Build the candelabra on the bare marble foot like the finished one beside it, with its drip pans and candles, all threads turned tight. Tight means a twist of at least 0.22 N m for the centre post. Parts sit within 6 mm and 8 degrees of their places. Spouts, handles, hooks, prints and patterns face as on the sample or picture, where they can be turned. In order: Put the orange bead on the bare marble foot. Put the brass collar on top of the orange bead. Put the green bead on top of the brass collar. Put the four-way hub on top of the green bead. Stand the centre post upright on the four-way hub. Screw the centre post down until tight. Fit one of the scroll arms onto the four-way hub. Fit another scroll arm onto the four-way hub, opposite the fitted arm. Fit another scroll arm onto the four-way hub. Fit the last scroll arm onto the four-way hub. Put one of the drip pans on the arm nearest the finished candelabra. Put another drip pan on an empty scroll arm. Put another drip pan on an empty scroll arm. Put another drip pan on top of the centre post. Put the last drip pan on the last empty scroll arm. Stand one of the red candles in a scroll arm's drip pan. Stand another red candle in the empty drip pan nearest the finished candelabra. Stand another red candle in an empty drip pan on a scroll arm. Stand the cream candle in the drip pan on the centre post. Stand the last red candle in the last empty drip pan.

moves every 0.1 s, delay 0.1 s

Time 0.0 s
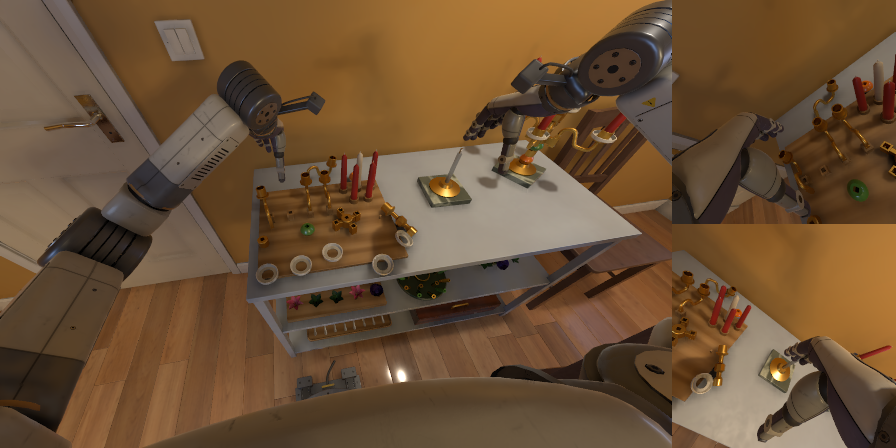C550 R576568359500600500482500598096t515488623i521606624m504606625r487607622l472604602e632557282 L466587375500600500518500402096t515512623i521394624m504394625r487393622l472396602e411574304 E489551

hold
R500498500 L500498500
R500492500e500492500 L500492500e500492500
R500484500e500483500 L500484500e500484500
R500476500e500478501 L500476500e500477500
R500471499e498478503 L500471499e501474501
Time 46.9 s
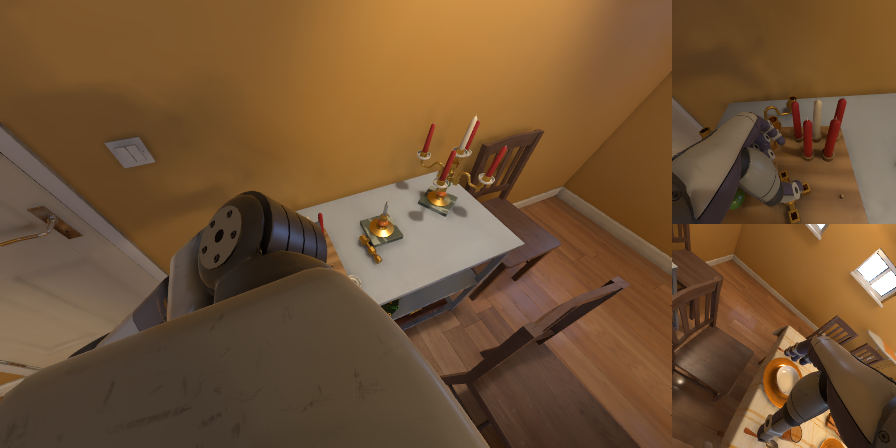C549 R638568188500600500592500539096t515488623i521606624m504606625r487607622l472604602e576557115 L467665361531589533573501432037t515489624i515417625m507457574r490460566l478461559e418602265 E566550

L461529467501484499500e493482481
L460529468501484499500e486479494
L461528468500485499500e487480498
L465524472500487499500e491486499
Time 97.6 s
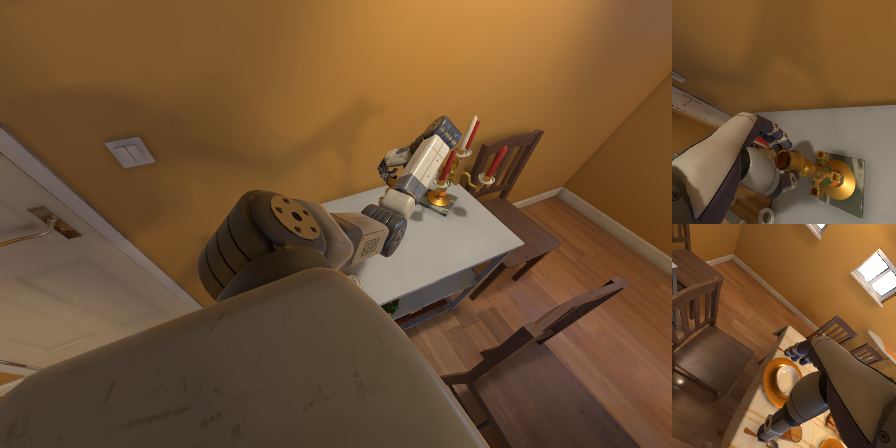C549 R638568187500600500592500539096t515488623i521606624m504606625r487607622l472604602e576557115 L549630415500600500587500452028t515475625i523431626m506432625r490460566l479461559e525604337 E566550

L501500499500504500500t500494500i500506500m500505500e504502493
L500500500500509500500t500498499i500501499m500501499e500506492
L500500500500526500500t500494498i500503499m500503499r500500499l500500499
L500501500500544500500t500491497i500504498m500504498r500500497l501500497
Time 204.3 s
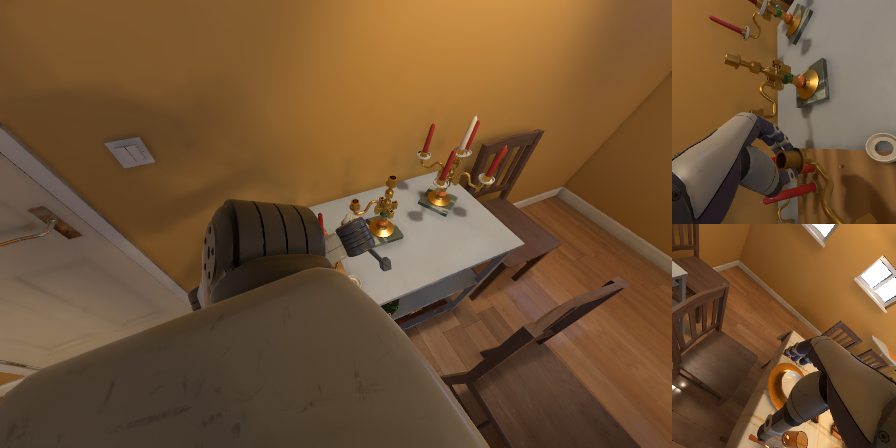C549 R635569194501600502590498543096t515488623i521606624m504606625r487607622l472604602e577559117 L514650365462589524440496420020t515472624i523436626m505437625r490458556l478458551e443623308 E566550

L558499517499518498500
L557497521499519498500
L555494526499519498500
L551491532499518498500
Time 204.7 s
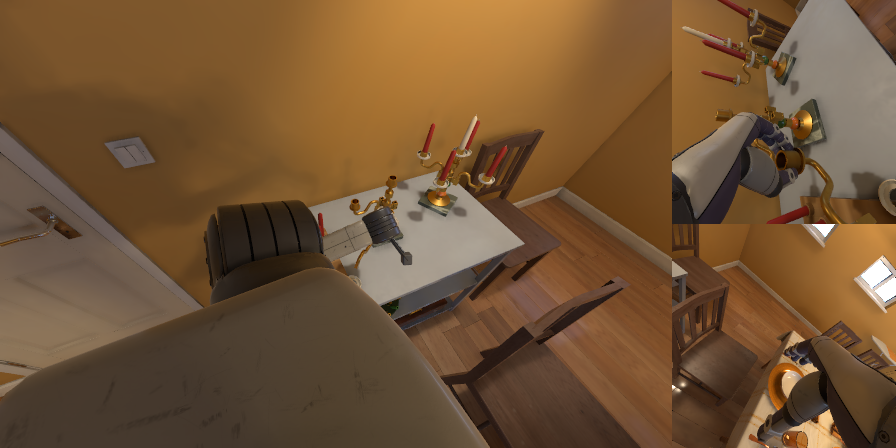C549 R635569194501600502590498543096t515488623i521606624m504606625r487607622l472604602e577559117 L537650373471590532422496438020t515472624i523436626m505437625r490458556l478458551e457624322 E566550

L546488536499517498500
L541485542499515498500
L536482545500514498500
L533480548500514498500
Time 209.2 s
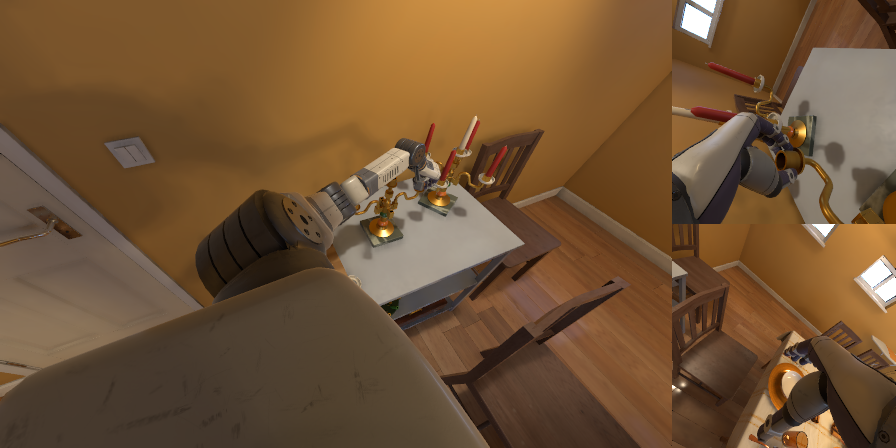C549 R635569194501600502590498543096t515488623i521606624m504606625r487607622l472604602e577559117 L579648425498593536400501491020t514472624i523436626m505437625r490457556l478458551e496602353 E566550

hold
hold
L500499500t501474491i499515495m500511496
Lt500494498i500504499m500503499
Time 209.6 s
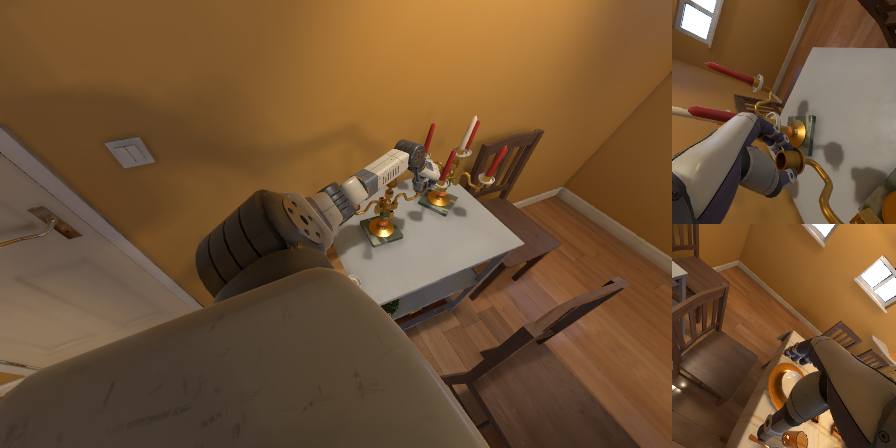C549 R635569194501600502590498543096t515488623i521606624m504606625r487607622l472604602e577559117 L579648425498593536400501491020t514472624i523436626m505436625r490457556l478458551e496602353 E566550

Lt500502500i500498500m500499500
Lt500503500i499496500m500497500
Lt500506500i499493500m500493500r500500501l500500501
L500499500t501508500i500491500m500490500r500503503l500502504
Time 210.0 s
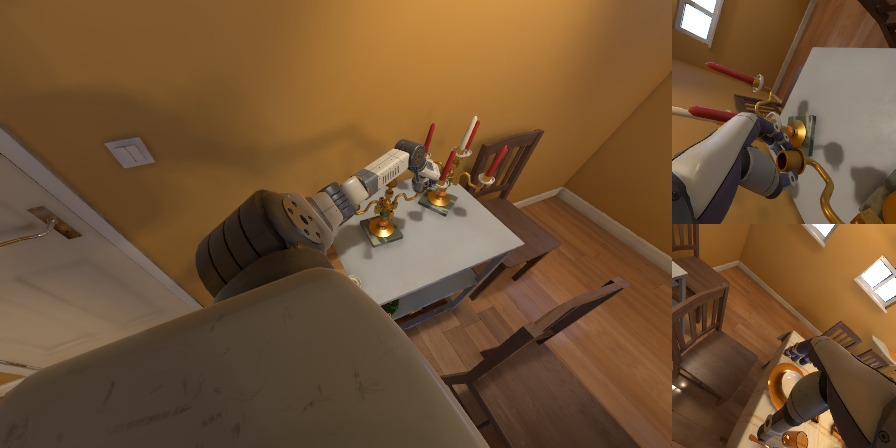C549 R635569194501600502590498543096t515488623i521606624m504606625r487607622l472604602e577559117 L580648425498593536400501491029t514476624i523432626m505432626r490457556l478458551e497602353 E566550

Lt501505500i500494499m501491499r500502506l500501503
L500499500i501497500m501496500r500501504l501502505
L500488497t500502500i500497500m501498500r500500503l500500503
L499473495r500500502l500500503
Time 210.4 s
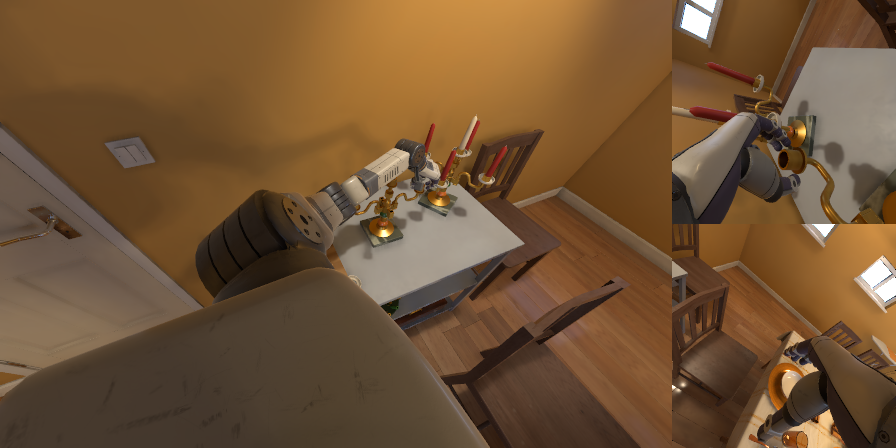C549 R635569194501600502590498543096t515488623i521606624m504606625r487607622l472604602e577559117 L580645424498593536400501491042t514482624i523425626m506424625r490459562l478460557e496602353 E566550

L489460494500498500500r500500502l500500502
L475457495499496501500r500500502
L463459497498495501500r500500502
L457462499498494502500t501500500r500500502l501500501
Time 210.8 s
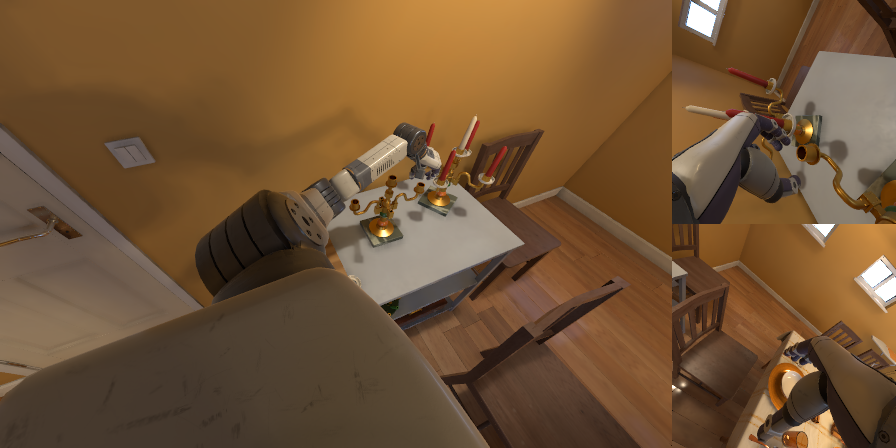C549 R635569194501600502590498543096t515488623i521606624m504606625r487607622l472604602e577559117 L572631423495593535401500487044t514482624i523423626m506423625r490459564l478460558e486600356 E566550

L453466500497494502500
L451470499497493502500
L448478499497493502500l500501501e460493500
L446488499497492502500e461497495
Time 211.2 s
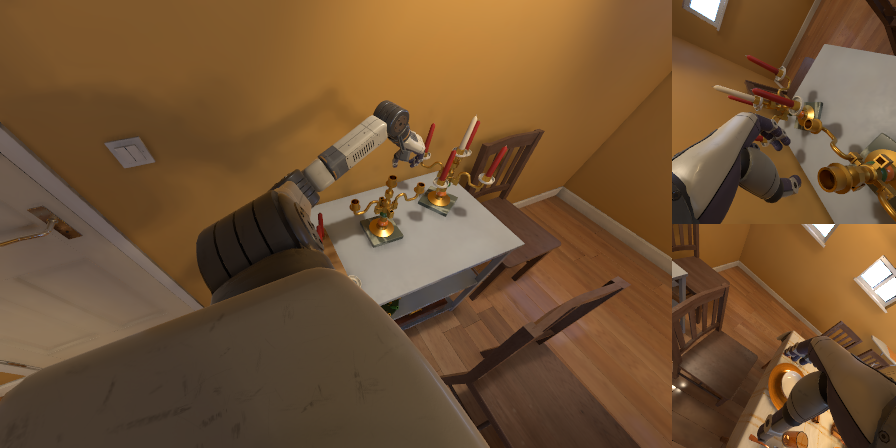C549 R635569194501600502590498543096t515488623i521606624m504606625r487607622l472604602e577558117 L552619422490594532403497478044t515482624i523423626m506423625r490459565l479460559e471596358 E566550

L445501500497492503500e462502490
L445513500497492503500
L447523500497493503500
L450528500498493502500
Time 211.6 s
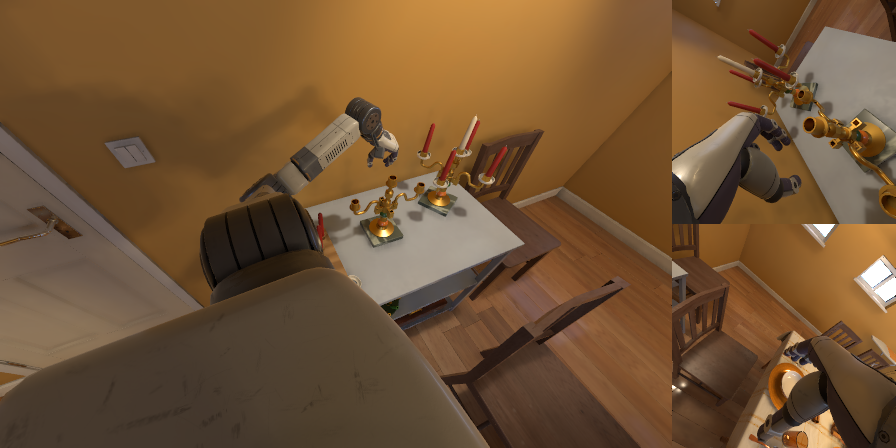C549 R635569194501600502590498543096t515488623i521606624m504606625r487607622l472604602e577559117 L531622422484595527405494468044t515482624i523423626m506423625r490459565l478461560e456598353 E566550

L452531499498493502500
L452532499498493502500
L452531499498493503500
L452532500498493503500
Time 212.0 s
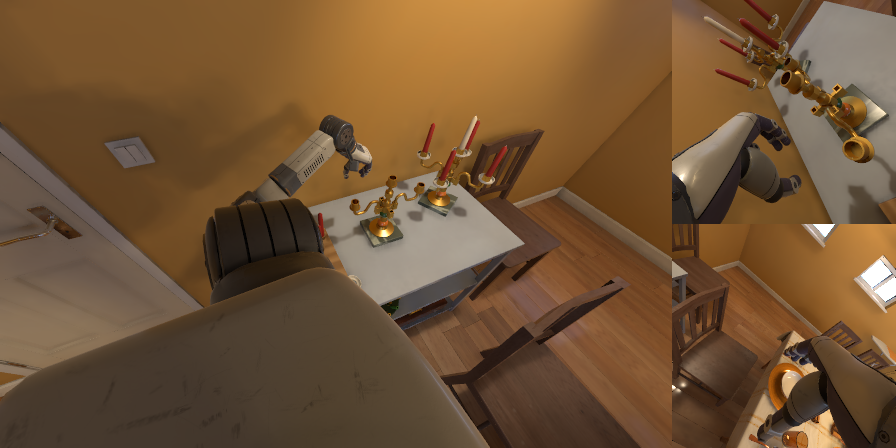C549 R635569194501600502590498543096t515488623i521606624m504606625r487607622l472604602e577559117 L512634422480595523409491459044t515482624i523423626m506423625r490459565l478461560e447604344 E566550

L451532500498493503500
L452532500498493502500
L452531499498493502500
L451532499498493502500
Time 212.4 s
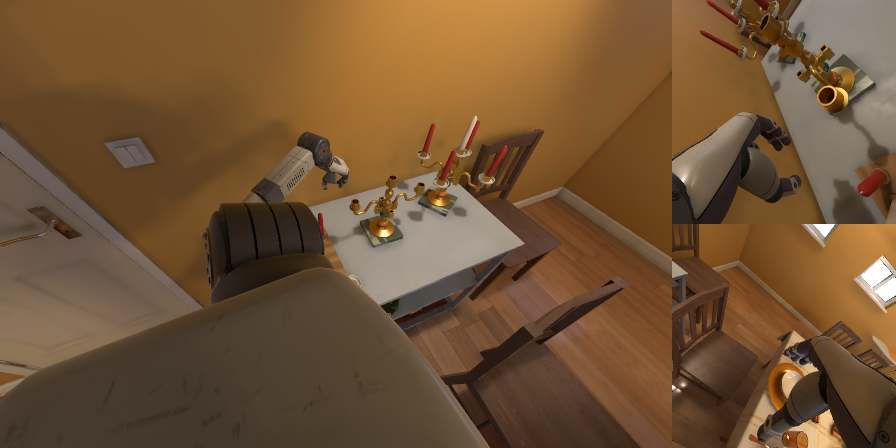C549 R635569194501600502590498543096t515488623i521606624m504606625r487607622l472604602e577559117 L492647422475595518414487451044t515482624i523423626m506423625r490459565l478461560e440607335 E566550

L452531499498493502500
L452532500498493502500
L452531500498493502500
L451532500498493502500
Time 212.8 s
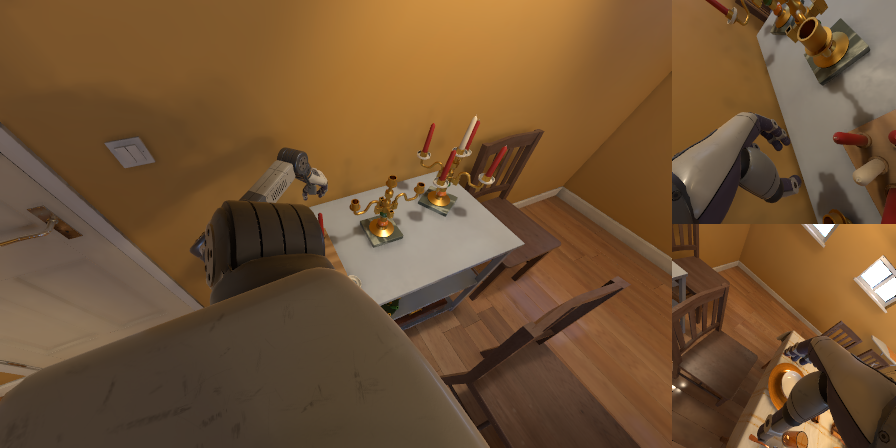C549 R635569194501600502590498543096t515488623i521606624m504606625r487607622l472604602e577559117 L473659421472595512419483444044t515482624i523423626m506423625r490459566l478461560e435609329 E566550

L452531499498493502500
L453531499498494502500
L458527499498494502500
L465522500499495502500
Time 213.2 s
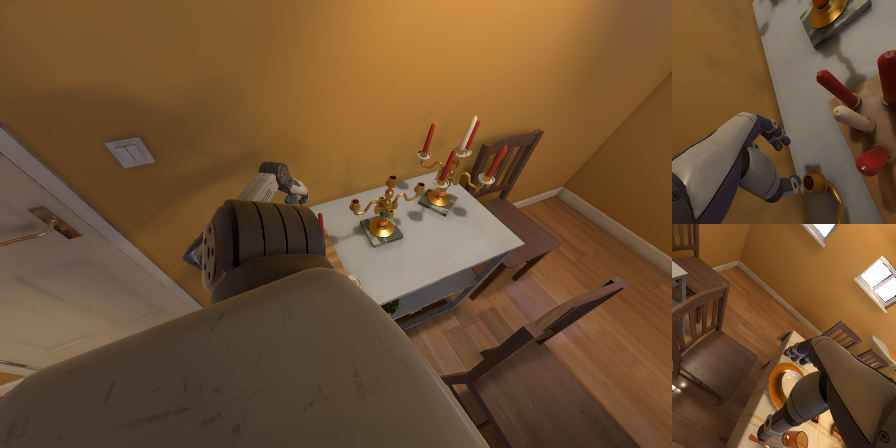C549 R635569194501600502590498543096t515488623i521606624m504606625r487607622l472604602e577559117 L455671421469595507425479438044t515482624i523423626m506423625r490459566l478461560e433609326 E566550

L479513500
L491506500500499501500
hold
hold
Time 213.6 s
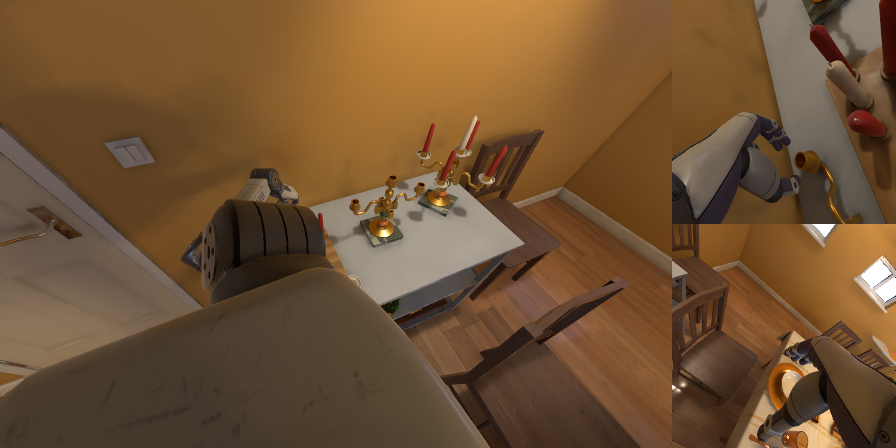C549 R635569194501600502590498543096t515488623i521606624m504606625r487607622l472604602e577559117 L449675421467594506427478436044t515482624i523423626m506423625r490459566l478461560e433609326 E566550

hold
hold
L499510500
L497521501
L496527500
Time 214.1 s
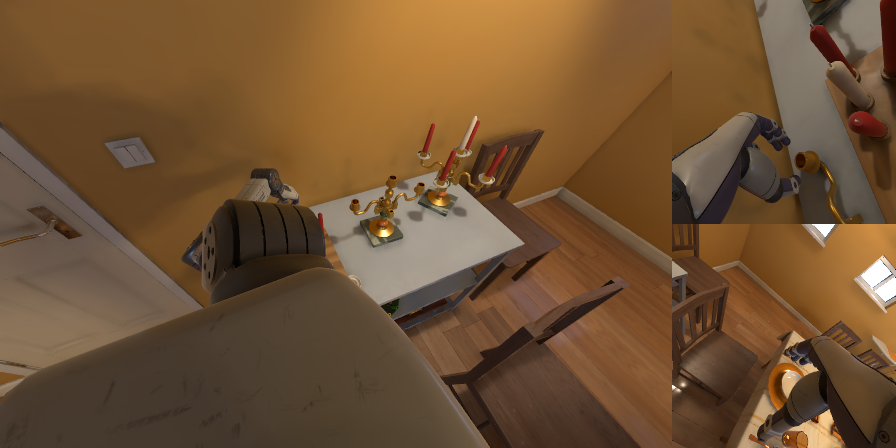C549 R635569194501600502590498543096t515488623i521606624m504606625r487607622l472604602e577559117 L449677421467594506427478436044t515482624i523423626m506423625r490459566l478461560e434609326 E566550

L497524501
L497520501
L498515500
L498509500
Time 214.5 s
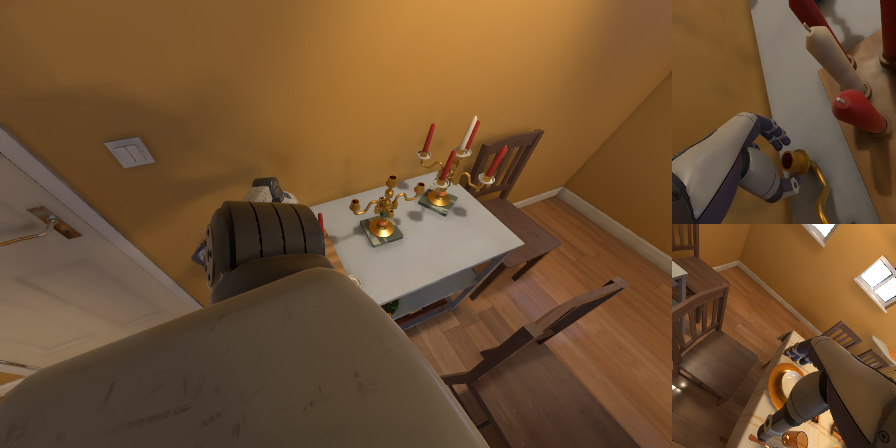C549 R635569194501600502590498543096t515488623i521606624m504606625r487607622l472604602e577559117 L447686421467594505427478436044t515482624i523423626m506423625r490459566l478461560e438611328 E566550

hold
hold
hold
Lt500495500i501505500m500505500
hold
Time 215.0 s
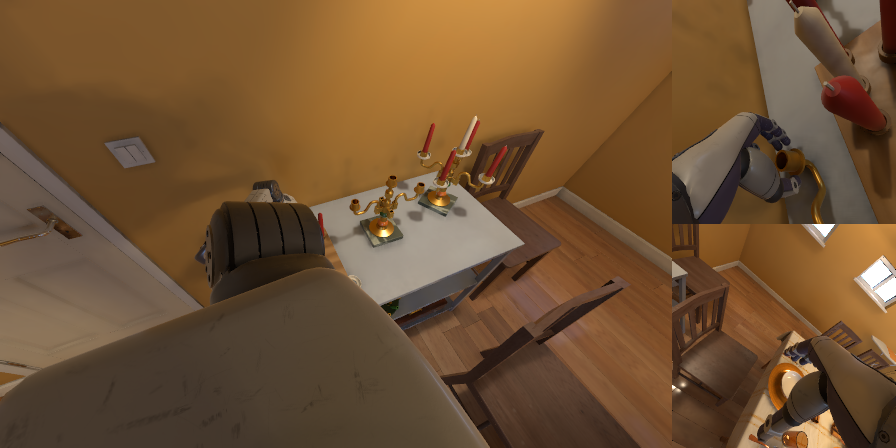C549 R635569194501600502590498543096t515488623i521606624m504606625r487607622l472604602e577559117 L447687421467594506427478436044t515482624i523423626m506424625r490459566l478461560e438611328 E566550

Li500505500m500505500
Lt500496500i500506500m500505500
Li500506500m500505500
Lt500496500i500506500m500505500
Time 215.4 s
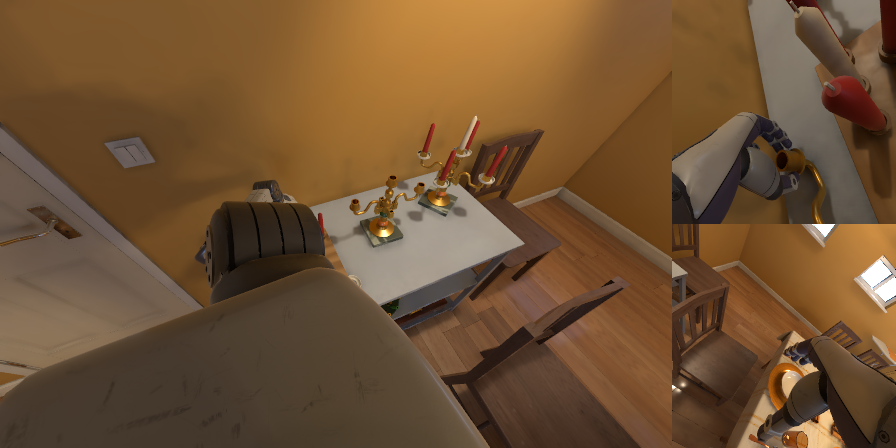C549 R635569194501600502590498543096t515488623i521606624m504606625r487607622l472604602e577559117 L447687421467594506427478436031t515477624i524431626m506431625r490459566l478461560e438611328 E566550

Lt500496500i500506500m500505500
Lt500496500i500506500m500505500
Lt500499500i500502500m500501500
Lt501484495i498507497m500506497r500500499l500500499
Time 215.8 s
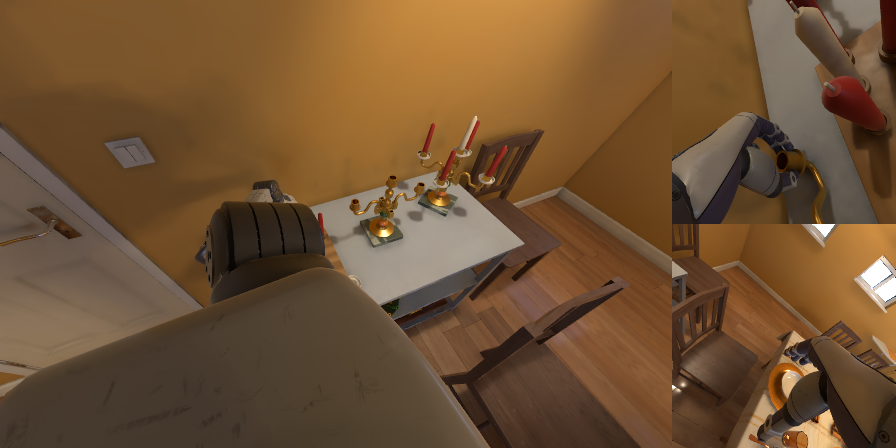C549 R635569194501600502590498543096t515488623i521606624m504606625r487607622l472604602e577559117 L447687421467594506427478436024t515475625i524436626m506435626r490459566l478461560e438611328 E566550

Lt503469489i497514495m499512494r500500497l501500497
Lt504460482i497520492m499518491
L501498500t504462483r500500497l501499497
L501490500t504462483i497521492m499519491r500500497l501499497
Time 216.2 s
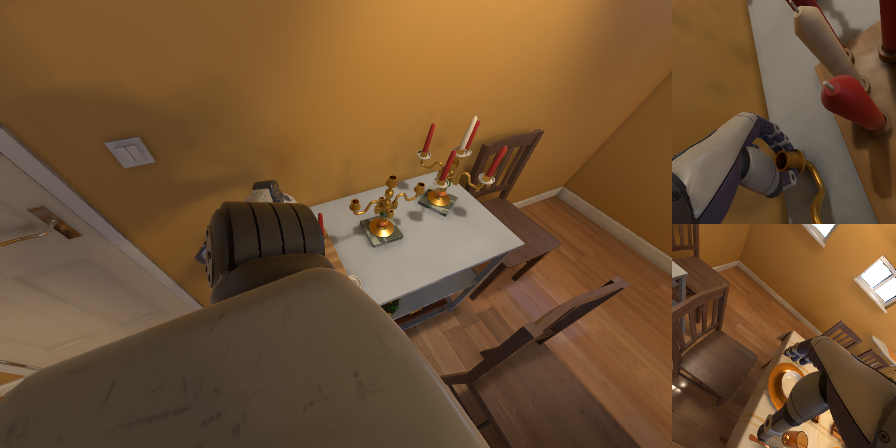C549 R635569194501600502590498543096t515488623i521606624m504606625r487607622l472604602e577559117 L447688421467594506427478436020t516472624i524437625m506436625r490459563l479461557e438611328 E566550

L500480501
L499471500i496519493r500500497l500500498
L500466500
L500468499i496518493m501520491r500499497l500500498
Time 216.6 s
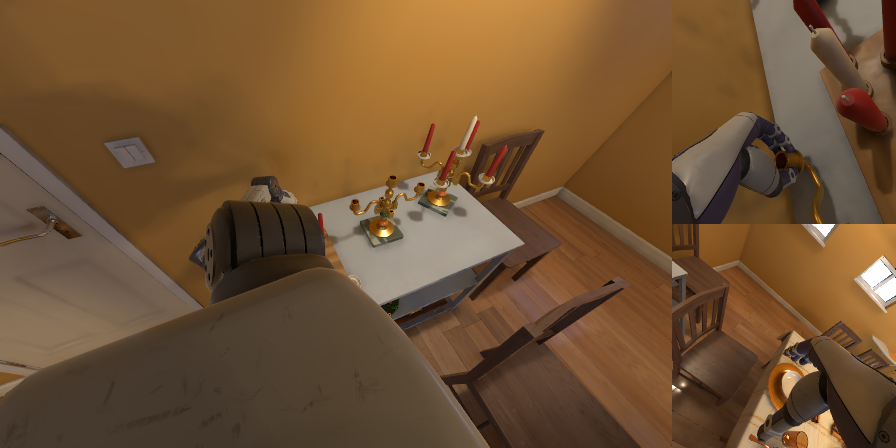C549 R635569194501600502590498543096t515488623i521606624m504606625r487607622l472604602e577559117 L447680421467594506427478436018t516471624i525439625m504436625r490459559l479460554e434609326 E566550

L500474500
L500486500
Lt503463483r499499499l500499499
hold
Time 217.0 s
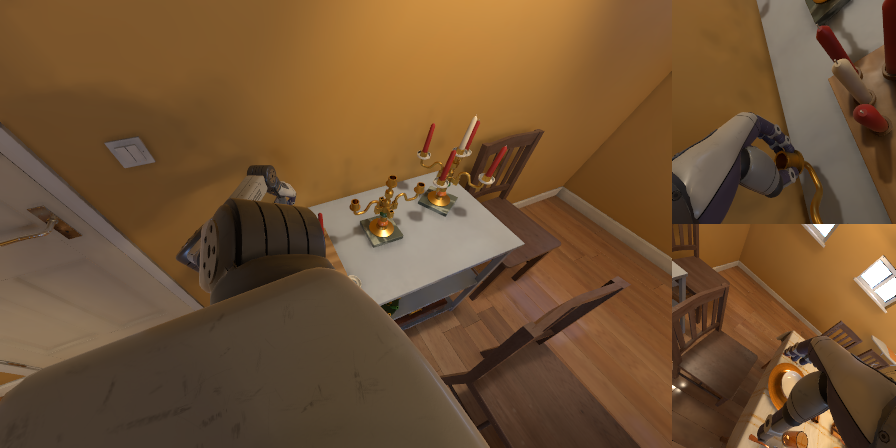C549 R635569194501600502590498543096t515488623i521606624m504606625r487607622l472604602e577559117 L447671421467594506427479436019t516471624i524439625m506435625r490459557l479460552e431607326 E566550

hold
Lr500499499l500499499
L502497499500501500500
L512489495499506500500
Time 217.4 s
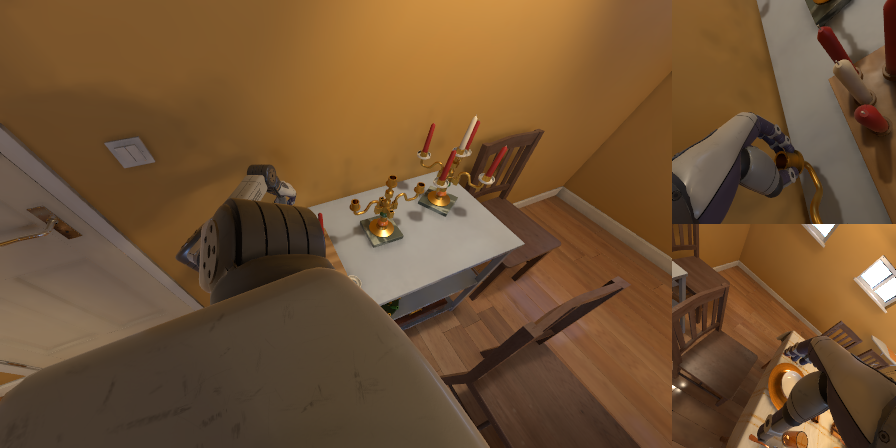C549 R635569194501600502590498543096t515488623i521606624m504606625r487607622l472604602e577559117 L447671421467594506426479436019t516471624i524439625m506435625r490457556l478458551e431607326 E566550

L524480491499512499500
L535472488499517499500e496497499
L538469486498520498500
L541467485498521498500
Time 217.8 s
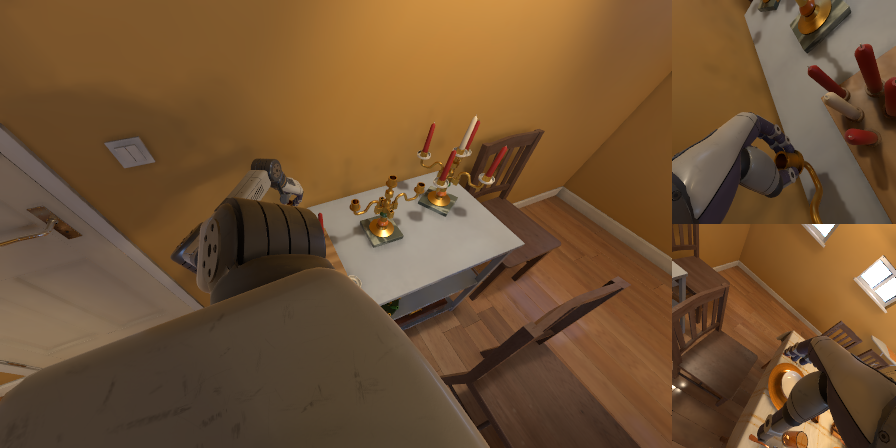C549 R635569194501600502590498543096t515488623i521606624m504606625r487607622l472604602e577559117 L459662417471595511415479452019t516471624i524439625m506435625r490457556l478458551e429606325 E566550

L541467485498521498500
L541467485498520498500
L540467486498520498500
L540467486498520498500
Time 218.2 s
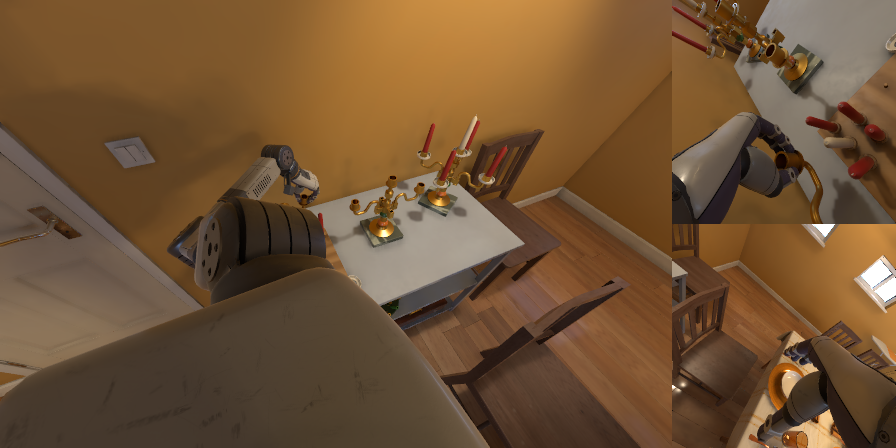C549 R635569194501600502590498543096t515488623i521606624m504606625r487607622l472604602e577559117 L475649412477596516404481478019t516471624i524439625m506435625r490457556l478458551e428603328 E566550

L540467486498521498500
L540467486498520498500
L540467486498520498500
L540468486498520498500
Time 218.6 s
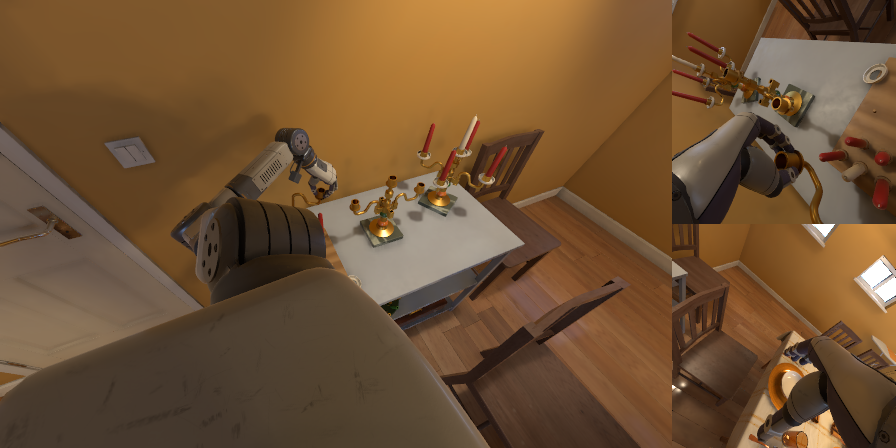C549 R635569194501600502590498543096t515488623i521606624m504606625r487607622l472604602e577559117 L491636406484597520402483506019t516471624i524439625m506435625r490457556l478458551e430598335 E566550

L540468486498520498500
L540467487498520498500
L540467487498520498500
L540467486498520498500
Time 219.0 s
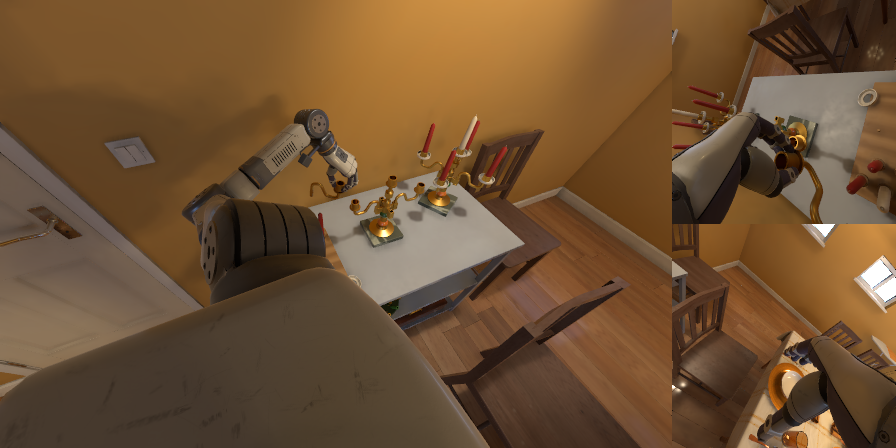C549 R635569194501600502590498543096t515488623i521606624m504606625r487607622l472604602e577559117 L507624401493598521407486533019t516471624i524439625m506435625r490457556l478458551e436593345 E566550

L540469486498520498500
L540472486499520498500
L539478487499520498500
L540486486498520498500t502463483i497517493m499520490
